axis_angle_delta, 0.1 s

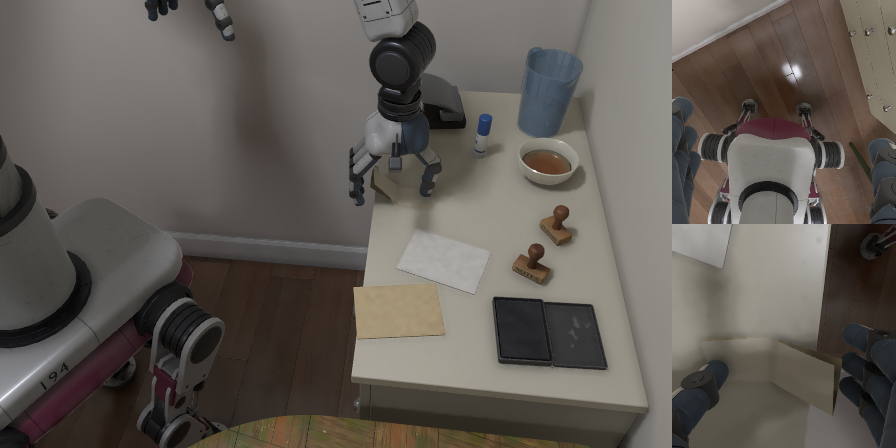R 465 -408 20, -2 1 -100, -58 82 2, 86, tips 0 -53 145, 23 51 147, 0 51 147, -23 51 147. L 460 -18 194, 0 0 -100, 0 -100 0, 126, tips 0 76 145, 23 -74 147, 0 -74 147, -23 -74 147. Camera -167 -784 694, 55 43 -72, 59 -80 -3

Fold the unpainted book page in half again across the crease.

right position: 0.3 -0.4 -0.6; rotation: 0.81 0.59 0.00 2.0; gripper: 8.1; thumb: 0.0 0.2 0.0; index: 0.0 -0.2 0.0; middle: 0.0 -0.2 0.0; ring: 0.0 -0.2 0.0
left position: 0.0 0.0 0.0
